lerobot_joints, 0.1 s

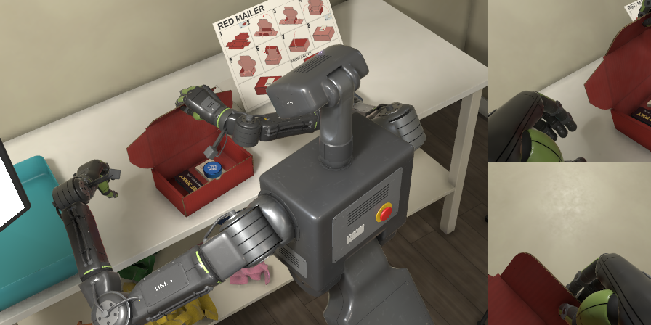R joints 57 21 -70 111 -26 -71 64, 576 9 268, 85 3 -53, 51 22 83, 0, tips 15 43 123, 20 55 126, 1 51 125, -13 49 121, -27 49 109. L joints 37 56 -21 97 87 -61 -2, 536 278 193, 10 -41 -91, -89 38 -27, 34, tips 15 -22 125, 21 -71 125, 4 -72 125, -13 -73 121, -27 -74 109. Torso joints 415. Base. Camera -654 700 1391, 59 -41 -69, -64 -76 -9
{"right_j1.pos": 56.7, "right_j2.pos": 20.7, "right_j3.pos": -69.9, "right_j4.pos": 111.2, "right_j5.pos": -26.5, "right_j6.pos": -71.3, "right_j7.pos": 64.0, "right_grip.pos": 0, "right_thumb_x.pos": 15.4, "right_thumb_y.pos": 42.8, "right_thumb_z.pos": 122.8, "right_index_x.pos": 20.1, "right_index_y.pos": 55.3, "right_index_z.pos": 125.5, "right_middle_x.pos": 1.3, "right_middle_y.pos": 51.2, "right_middle_z.pos": 124.7, "right_ring_x.pos": -12.8, "right_ring_y.pos": 48.8, "right_ring_z.pos": 121.4, "right_little_x.pos": -27.3, "right_little_y.pos": 49.1, "right_little_z.pos": 109.1, "left_j1.pos": 36.5, "left_j2.pos": 55.8, "left_j3.pos": -20.7, "left_j4.pos": 96.5, "left_j5.pos": 86.5, "left_j6.pos": -60.6, "left_j7.pos": -2.3, "left_grip.pos": 36, "left_thumb_x.pos": 15.1, "left_thumb_y.pos": -22.3, "left_thumb_z.pos": 124.7, "left_index_x.pos": 21.2, "left_index_y.pos": -71.2, "left_index_z.pos": 125.3, "left_middle_x.pos": 3.7, "left_middle_y.pos": -71.5, "left_middle_z.pos": 125.4, "left_ring_x.pos": -12.8, "left_ring_y.pos": -72.6, "left_ring_z.pos": 121.3, "left_little_x.pos": -27.3, "left_little_y.pos": -74.4, "left_little_z.pos": 109.4, "t1.pos": 415.2, "forward.pos": 0.0, "left.pos": 0.0, "turn_left.pos": 0.0}

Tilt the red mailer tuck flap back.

{"right_j1.pos": 50.3, "right_j2.pos": 21.6, "right_j3.pos": -76.5, "right_j4.pos": 104.9, "right_j5.pos": -53.5, "right_j6.pos": -67.1, "right_j7.pos": 78.8, "right_grip.pos": 0, "right_thumb_x.pos": 19.1, "right_thumb_y.pos": 78.0, "right_thumb_z.pos": 101.2, "right_index_x.pos": 19.1, "right_index_y.pos": 29.3, "right_index_z.pos": 111.5, "right_middle_x.pos": 5.5, "right_middle_y.pos": 38.2, "right_middle_z.pos": 117.5, "right_ring_x.pos": -11.5, "right_ring_y.pos": 43.2, "right_ring_z.pos": 118.6, "right_little_x.pos": -27.7, "right_little_y.pos": 48.7, "right_little_z.pos": 108.3, "left_j1.pos": 36.7, "left_j2.pos": 55.6, "left_j3.pos": -20.9, "left_j4.pos": 96.3, "left_j5.pos": 86.4, "left_j6.pos": -60.7, "left_j7.pos": -2.3, "left_grip.pos": 35, "left_thumb_x.pos": 15.2, "left_thumb_y.pos": -22.3, "left_thumb_z.pos": 124.7, "left_index_x.pos": 21.1, "left_index_y.pos": -70.9, "left_index_z.pos": 125.2, "left_middle_x.pos": 3.7, "left_middle_y.pos": -71.5, "left_middle_z.pos": 125.3, "left_ring_x.pos": -12.8, "left_ring_y.pos": -72.6, "left_ring_z.pos": 121.3, "left_little_x.pos": -27.3, "left_little_y.pos": -74.6, "left_little_z.pos": 109.4, "t1.pos": 415.6, "forward.pos": 0.0, "left.pos": 0.0, "turn_left.pos": 0.0}
